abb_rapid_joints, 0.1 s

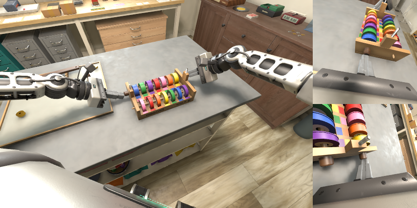R joints 78 14 -97 52 -52 42 55, 601 36 42, 17 72 -67, 56 49 67, 0. L joints 87 88 -122 117 -42 13 -73, 402 270 33, 54 -61 -57, -75 -67 0, 0. Torso joints 422. Base. Head 18 52. Camera 111 24 428, 59 19 -79, 31 -95 0
T_ROB_R: MoveAbsJ [78.5,14.1,-96.8,52.4,-51.6,42.2,55.1], vmax, fine, tool0;
T_ROB_R: g_MoveTo 0.0;
T_ROB_L: MoveAbsJ [87.0,88.1,-121.9,117.4,-42.2,12.7,-73.2], vmax, fine, tool0;
T_ROB_L: g_MoveTo 0.0;
Set_torso [421.8];
Set_base [0.0,0.0,0.0];
Set_head [17.9,51.9];

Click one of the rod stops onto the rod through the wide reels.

T_ROB_R: MoveAbsJ [78.5,13.9,-97.1,53.1,-51.8,41.9,55.5], vmax, fine, tool0;
T_ROB_L: MoveAbsJ [86.5,88.6,-121.1,117.8,-40.2,13.0,-75.6], vmax, fine, tool0;
T_ROB_L: g_MoveTo 27.0;
Set_base [0.1,0.0,0.0];
Set_head [17.8,51.9];
